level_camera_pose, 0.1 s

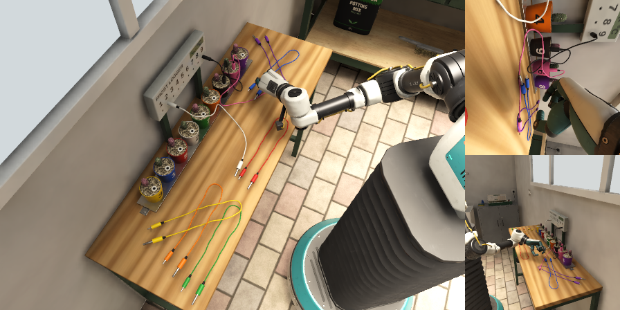R 136 1000 889, 22 61 76, -91 -15 38, 11, tips 18 28 107, 17 65 108, 6 43 74, -10 41 65, -21 39 59. Base. Camera 1064, -1 86 51, 100 1 0
R534750472522561576409485538011t500500500i500500500m500500500r500500500l500500500 B500500500

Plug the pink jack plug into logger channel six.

R539753477535570563419490557011m499500500
